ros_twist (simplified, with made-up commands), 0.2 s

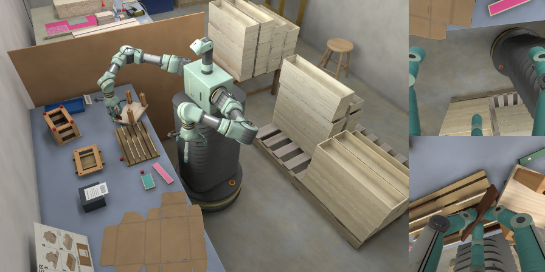R 538 -267 168, -1 1 -100, -90 -44 0, 11, tips 0 -8 147, 14 9 147, -13 9 147. L 382 354 319, 0 0 -100, 24 -97 0, 142, tips 0 82 147, 71 -41 147, -71 -41 147. Base. Camera 911 1228 1444, -40 -57 -72, -82 58 0

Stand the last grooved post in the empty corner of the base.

right_twist: {linear: {x: 0.048, y: 0.048, z: -0.095}, angular: {x: 0.00, y: 0.01, z: -0.66}}
right_gripper: {position: 0.000}
right_thumb: {thumb_x: 0.000, thumb_y: 0.000, thumb_z: 0.000}
right_index: {index_x: 0.000, index_y: 0.000, index_z: 0.000}
right_middle: {middle_x: 0.000, middle_y: 0.000, middle_z: 0.000}
left_twist: {linear: {x: 0.000, y: 0.002, z: -0.001}, angular: {x: 0.00, y: 0.00, z: 0.00}}
left_gripper: {position: 0.142}
left_thumb: {thumb_x: 0.000, thumb_y: 0.000, thumb_z: 0.000}
left_index: {index_x: 0.000, index_y: 0.000, index_z: 0.000}
left_middle: {middle_x: 0.000, middle_y: 0.000, middle_z: 0.000}
cmd_vel: {linear: {x: 0.000, y: 0.000}, angular: {z: 0.00}}
